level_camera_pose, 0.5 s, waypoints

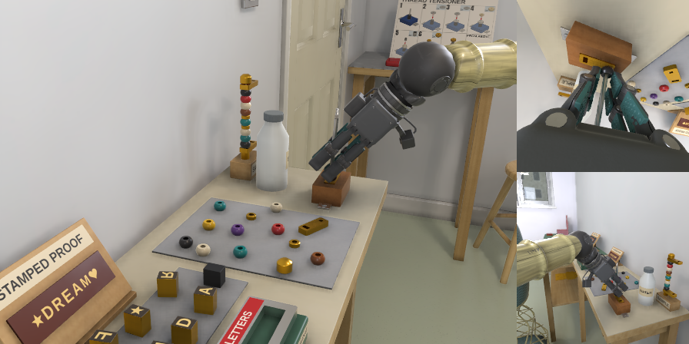R 128 333 903, -62 77 17, -28 -1 -96, 20. Camera 399, 1 36 93, 100 -2 0
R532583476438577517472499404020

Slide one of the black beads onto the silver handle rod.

R532584476439577517472499404030
